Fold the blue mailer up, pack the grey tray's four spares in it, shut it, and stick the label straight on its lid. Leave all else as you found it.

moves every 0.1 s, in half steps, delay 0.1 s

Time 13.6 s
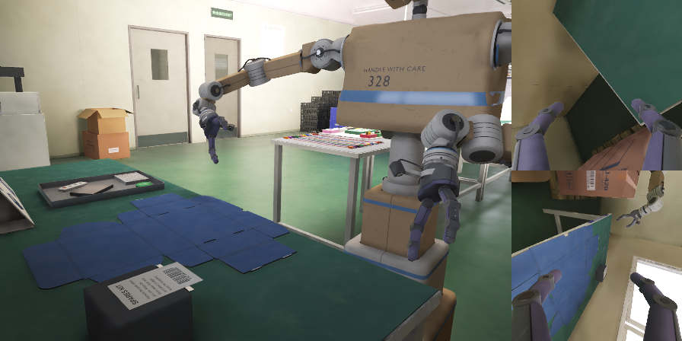C513 R472545529533538413528409470104t500439646i500559647e502488607 L572564389466571439497564576103t500561646i500441647e659532425

R503524439493502491500t500503500i500496500 L476488505476540501500t500497500i500504500
R505522425505496493500t500503500i500496500 L474486503472548499500t500497500i500504500
R507518407516490496500t500499500i500496500 L474484501469558496500t500497500i500504500
R505512393526484501500t500497500i500496500 L473484495467564492500t500503500i500504500
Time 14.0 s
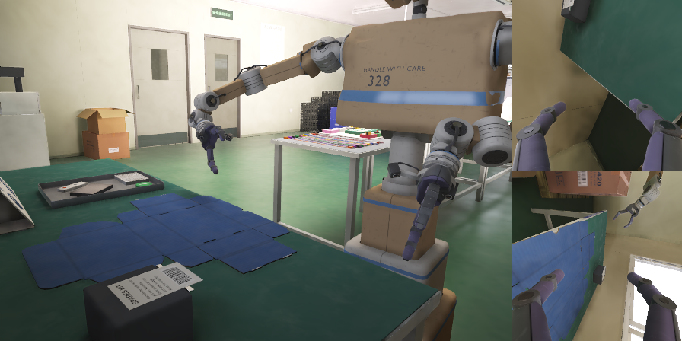C513 R473551514536534413522407472095t500442647i500555647e498496596 L566562390448560440519577560095t500557646i500446647e663522415

R506506380542480511500i500496500 L474484489464574488500i500504500
R507494372553476524500i500496500 L478484481464582484500i500505500e526442465
R512484366557476535500i500496500 L487486473467586480500i500505500e518432462
R518476367552480544500i500496500 L494490470475586473500i500505500
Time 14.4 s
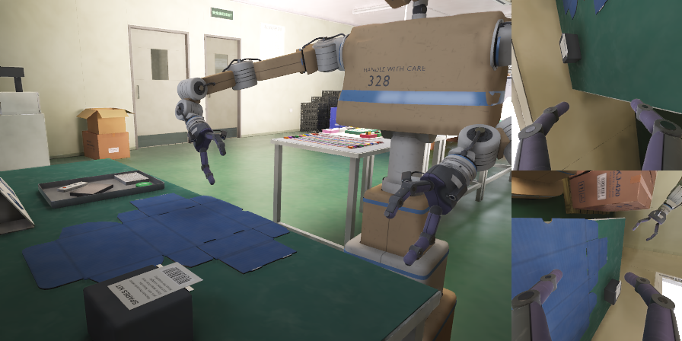C513 R474554490543561434536421451094t500439647i500550647e490491570 L560559388426553460550584520093t500561646i500451647e669512408

R525472376540482548500i500496500 L501496478484584466500i500505500
R529472392527486543500i500496500 L503496490491584459500i500505500
R530476414516490534500i500496500 L497492506494582454500i500505500
R527482436509492525500i500496500 L488480518494578454500i500505500
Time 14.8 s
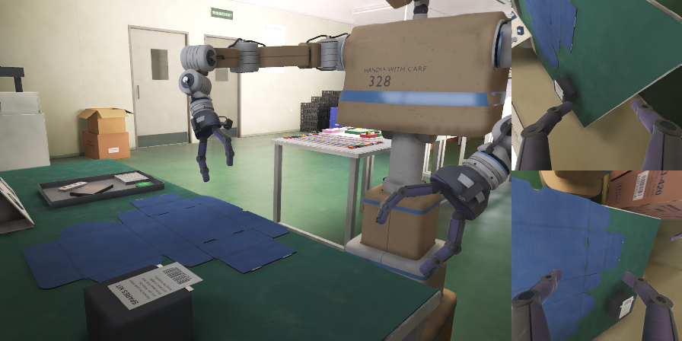C513 R478550466527586457562451440090t500439647i500546647e491479542 L559560385428569498568569475088t500561646i500456647e665498402

R515490472504496514500i500495500 L483464522493564457500i500505500
Ri500495500 L478450519488552463500i500505500
Ri500495500 L479442513485538474500i500505500
Ri500495500 L485448508488524483500i500505500
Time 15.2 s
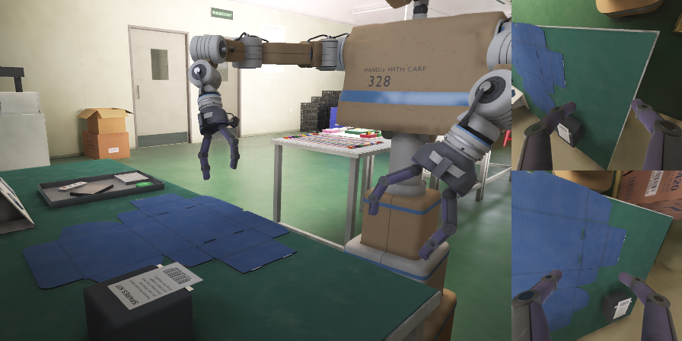C513 R480548460520590460568458440085t500439646i500541647e494476534 L556553388454586519565548442082t500561646i500462647e638482403

Ri500495500 L493468505493512491500i500505500
Ri500495500 L500488504i500505500
Ri500495500 Li500505500
Ri500495500 Lt500499500i500505500
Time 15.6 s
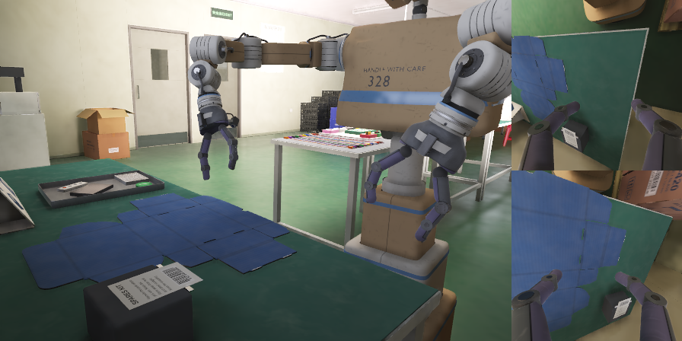C513 R480548460520589460568458440079t500439646i500535647e494476534 L555548388460590519563542434077t500561646i500467647e627474409

Ri500494500 Li500505500
Ri500494500 Li500505500
R506496503i500494500 L507496507i500505500
R509494505i500494500 L509496509i500505500
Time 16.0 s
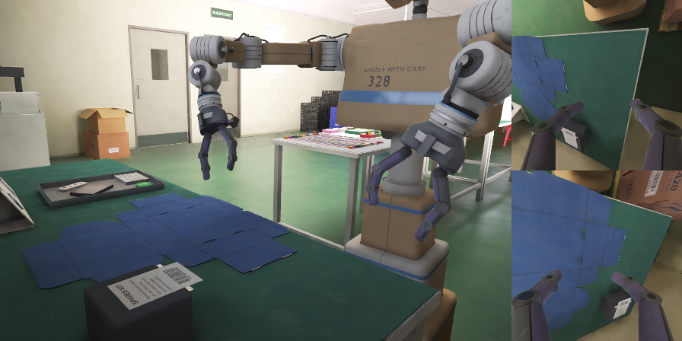C513 R480548460520589460568458440073t500439646i500529647e494477534 L555548388460590519563542434071t500560646i500473647e627474409

Ri500494500 L509496509i500505500
Ri500494500 Li500505500
R504498503i500494500 Li500505500
Ri500494500 Li500505500
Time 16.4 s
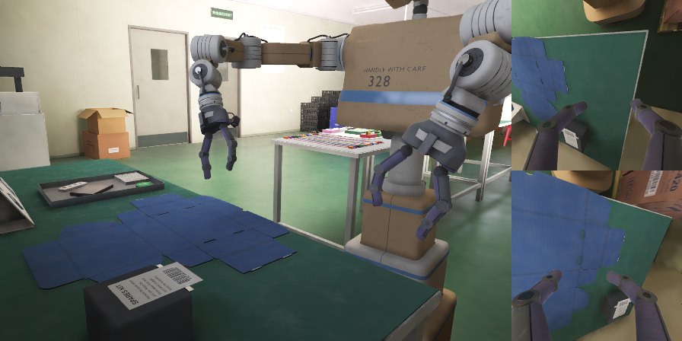C513 R480548460520589460568458440066t500439646i500522647e494476535 L555548389460590519563542434065t500560646i500479647e628474408

Ri500494500 Li500505500
Ri500494500 Li500505500
Ri500494500 Li500506500 B501497499
Rt500503500i500497500 Li500506500 B505488497
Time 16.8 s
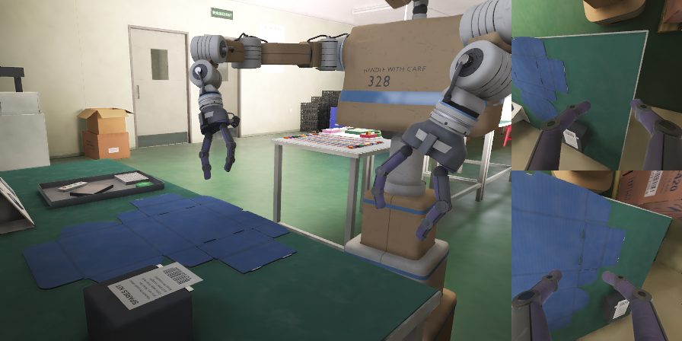C513 R480548460520589460568458440059t500439646i500515647e494477535 L555548389460590519563542435059t500560646i500484647e628474408

Rt500518500i500488495 Lt500491500i500502499 B510477494
Rt500513500i500497500 Lt500480500i500513495 B515465491
Rt500510499 Lt500488500i500502500 B519455489
Rt500505500i500503502 Lt500493499 B522447487
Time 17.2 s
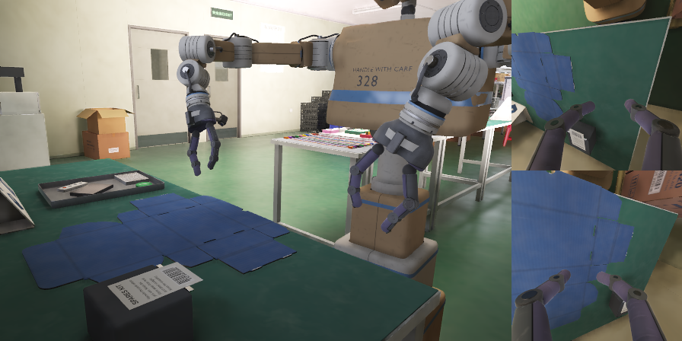C513 R469548467519590460567458438039t500452647i500508646e485477540 L542548394460590520562542433037t500547647i500493645e617474411

Rt500505500 Lt500496499 B525441485
Rt500505500 Lt500495500 B526438484
Rt500505500 Lt500495500 B526438484
Rt500505500 Lt500495500 B525440484
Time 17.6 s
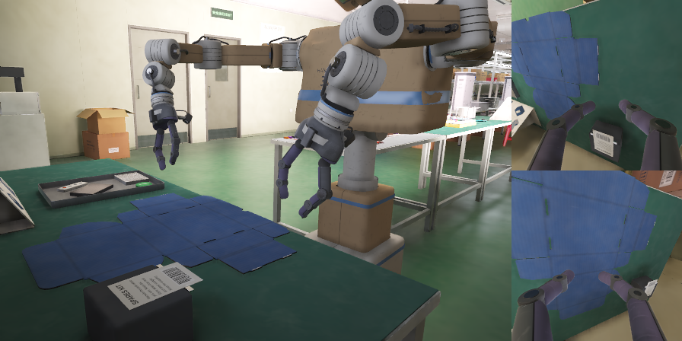C513 R441548482518589459564458436035t500458646i500510647e462477554 L511548406461590521559542431034t500541646i500491647e589474419

Rt500505500 Lt500495500 B524444485
Rt500505500 Lt500495500 B521450487
Rt500505500 Lt500495500 B517460490
Rt500505500 Lt500495500 B512471492
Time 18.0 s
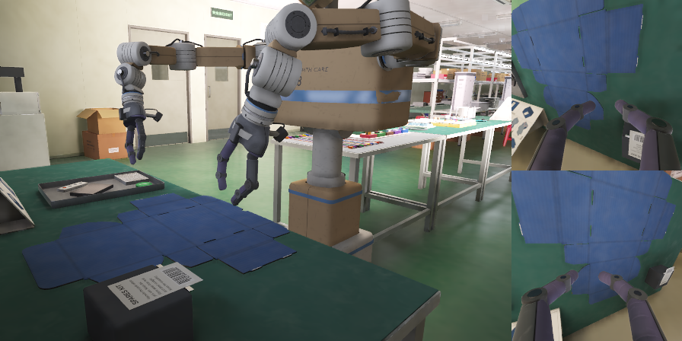C513 R416548497516589458561457433029t500464646i500510647e440477569 L484548419463590522556541428028t500535646i500490647e561474429

Rt500506500 Lt500495500 B507482495
Rt500506500 Lt500495500
Rt500506500 Lt500495500
Rt500506500 Lt500495500
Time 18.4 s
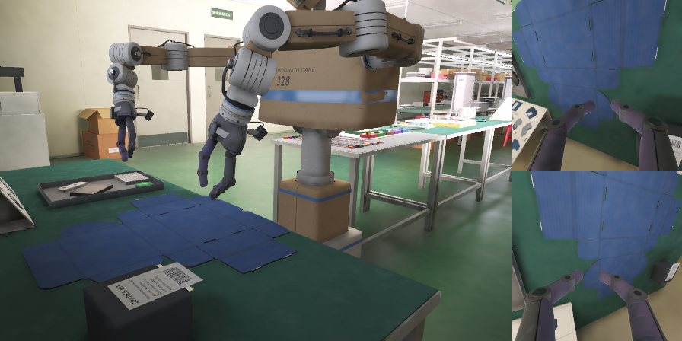C513 R410548502516589458561458433022t500471646i500510647e432476575 L477548422462590523555542428022t500529646i500490647e552474432

Rt500506500 Lt500495500
Rt500506500 Lt500495500
Rt500506500 Lt500495500
Rt500506500 Lt500495500
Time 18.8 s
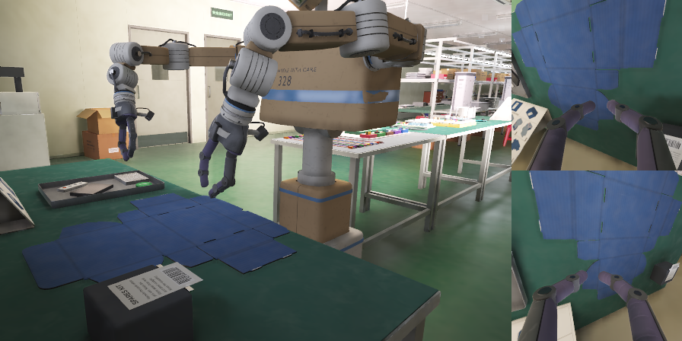C513 R410548502516589458561458433015t500479646i500510647e432477574 L477548422463590523555542428016t500523646i500490647e551474433

Rt500506500 Lt500495500
Rt500506500 Lt500495500
Rt500506500 Lt500495500
Rt500509496i500486494 Lt500495500
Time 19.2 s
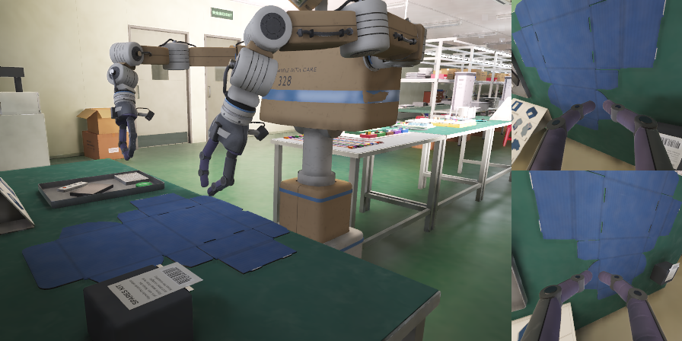C513 R411548502516589458561458433007t500486646i500510647e432477574 L477548422462590523555542428009t500517646i500490647e552474432

Rt500502500i500500499 Lt500495500
R504504502i500502501e505512487 L504504503t500494498i500510496e489512507
R504518502i500505502e504530485 L504518503t500498500i500499500e487530510
R506538503e504550485 L504538503e487548508
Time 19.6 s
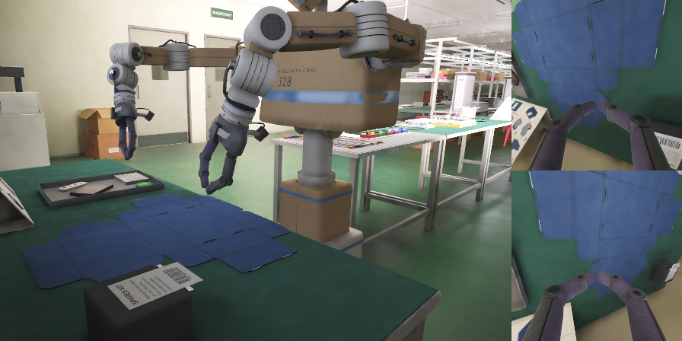C513 R410549502516589458561458433002t500489646i500508646e432477574 L477549422462590523555542428000t500510645i500494645e551475433

R504548502e503558488 L504550503i500495502e487556508
R504558503e505564487 L506558503i500498501e487562508
R504548503e503554488 L505546505e489554507
R506538503e503546490 L505536505e491546505
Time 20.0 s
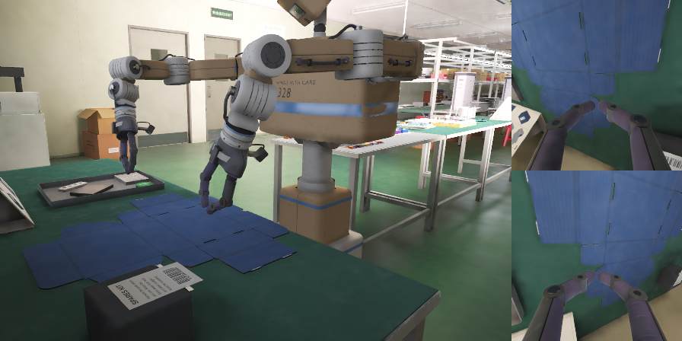C513 R410560502516589458561458433004t500489646i500509647e432489573 L477560422463590523555542428004t500511646i500490647e550486433

R506534501e503546490 L506534503e491544505
R504532502e501546488 L506532503e491544505
R504518502e501534490 L504520503e490534503
Re503516490 Le493516505
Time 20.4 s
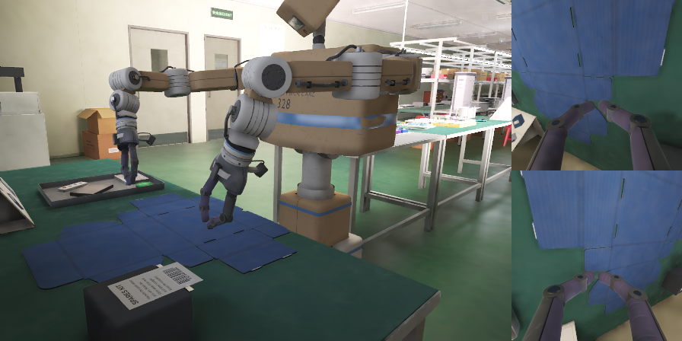C513 R410568501516589458561458433004t500489646i500510647e432499573 L477567422462590523555542428004t500511646i500490647e550495433

hold
hold
L507500505
hold
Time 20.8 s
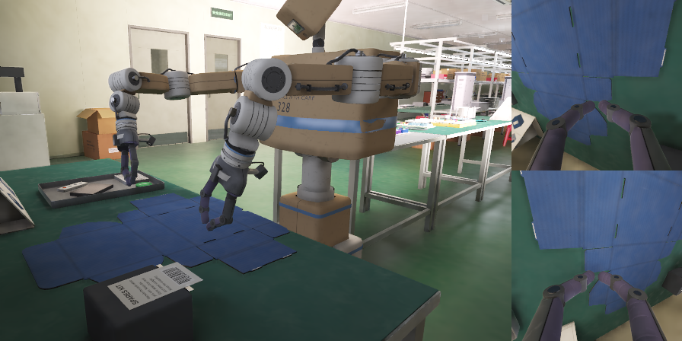C513 R411567502516589458561458433004t500489646i500510647e432501573 L477567422462590523555542428004t500511646i500490647e550497432

R506520499 L506520503
R505560495502498500500 L510560501502498500500
R505582493 L510582499
R505570495 L508572499
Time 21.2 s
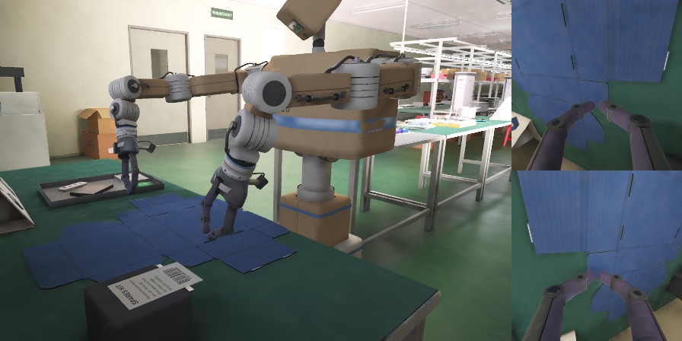C513 R411576501517590459561458433004t500489646i500510647e433503571 L477576422463590524556542429004t500511646i500490647e550500433

R506550501500500500500 L506548503
R508534503 L507532509
R515520504 L510522515
R525508505 L511510523
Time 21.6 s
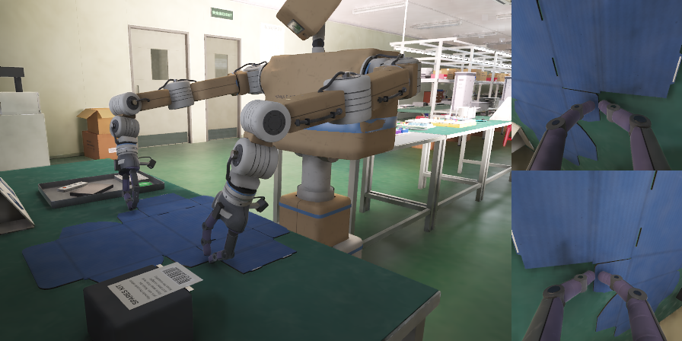C513 R411586500517590459561458433002t500491646i500510647e436508567 L477586422462590524556542429003t500510645i500490647e547506436

R527504505 L511502523
hold
Rt500495502 Lt500504502
Rt500494502 Lt500504503
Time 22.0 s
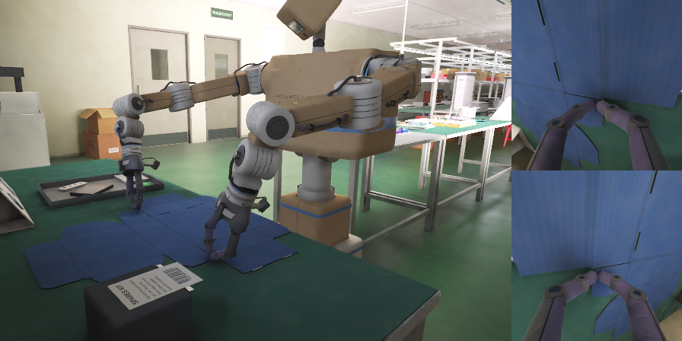C513 R414586500516590459561458433000t500493645i500510647e434511571 L478586425462590523556542429001t500508645i500490647e551508433

Lt500505503
R517502508t500493503 L516502512t500506503
R532502516t500493503e492510535 L533502522
R547502525t500493503 L548502528502498500500t500507503e563530468
R554502528500498498500 L554502530e563532474
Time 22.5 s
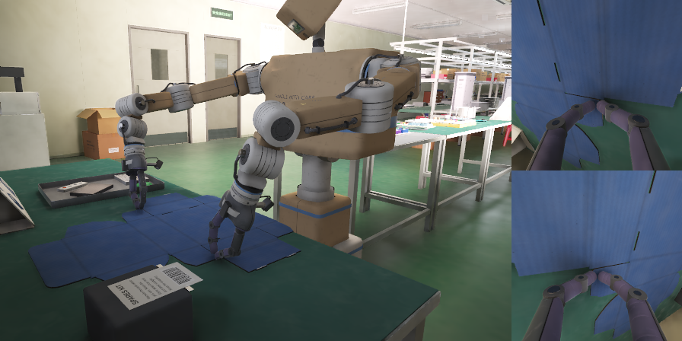C513 R417586502516590459561458433001t500491645i500510647e433512574 L482586427462590523556542429001t500508645i500490647e556509430

R551502526t500493503 L554502530500498500500
R550502526502498498500t500493503 L554502530t500507503
R550504526t500493503 L554502528t500508502
R551504526 L554504528502500498500
